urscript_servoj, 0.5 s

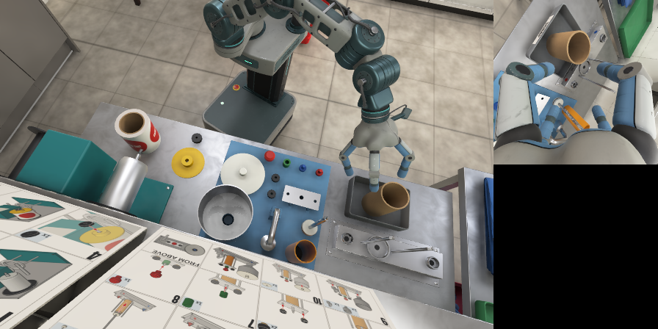R joints -14 -69 42 64 16 36 52, 387 658 218, 30 55 -78, 88 15 45, 104, tips 0 -62 158, 62 0 158, 0 61 157, -62 0 157. Torso joints 542. Base. Camera 783 501 850, -31 -20 -93, -58 82 2
servoj([-0.2372, -1.1987, 0.7275, 1.1233, 0.2854, 0.6283, 0.9015])
rq_move(89)
set_thumb([0.000, -0.062, 0.158])
set_index([0.062, 0.000, 0.158])
set_middle([0.000, 0.061, 0.157])
set_ring([-0.062, 0.000, 0.157])
set_torso([0.542])
set_base([0.000, 0.000, 0.0000])

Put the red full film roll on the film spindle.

servoj([0.1769, -1.6346, 0.4227, 1.6572, 0.4056, 0.3195, 1.0513])
set_thumb([0.000, -0.062, 0.157])
set_index([0.063, 0.000, 0.158])
set_base([0.000, 0.000, 0.0006])
